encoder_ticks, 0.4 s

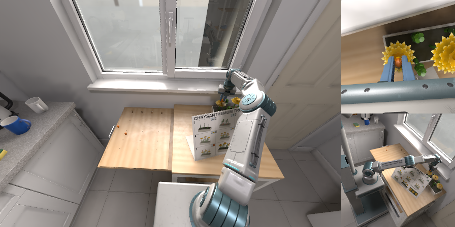R joints 32 64 40 48 -38 68 8, 754 -208 177, 15 -3 -99, -17 -99 1, 14. Torso joints 536. Base. Head 3 46. Camera 4 154 769, 70 3 -72, 5 -100 0
2408,2775,2498,2600,1621,2824,2135,14,536,0,0,2048,2080,2568

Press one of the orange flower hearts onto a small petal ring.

2408,2779,2496,2601,1621,2818,2136,0,536,0,0,2048,2080,2568
